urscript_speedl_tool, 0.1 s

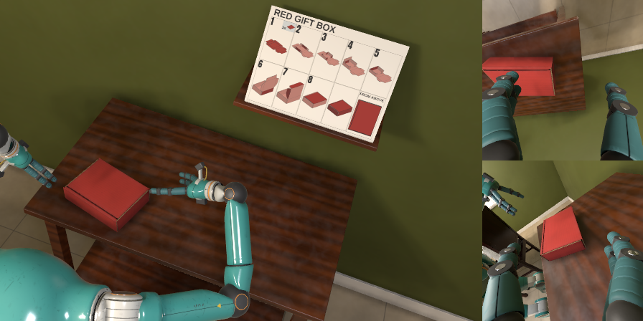R -59 1274 1007, -83 40 39, 55 41 73, 126, tips 0 -75 146, 12 74 146, -12 74 147. L -471 1266 1018, 20 93 32, -82 -2 58, 126, tips 0 76 146, 12 -74 147, -12 -73 146. Base. Camera 1455, 10 74 66, 99 -13 0

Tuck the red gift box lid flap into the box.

halt
